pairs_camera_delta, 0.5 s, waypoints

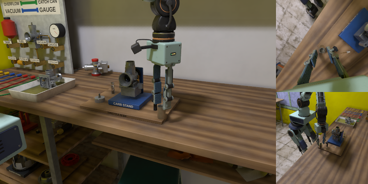R 76 25 662, 2 94 34, -47 -30 83, 41. Camera 328, -2 -94 -34

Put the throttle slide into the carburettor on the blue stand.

position x=+0 y=+9 z=+3 rotation rx=+0.1 ry=+0.8 rz=+0.2
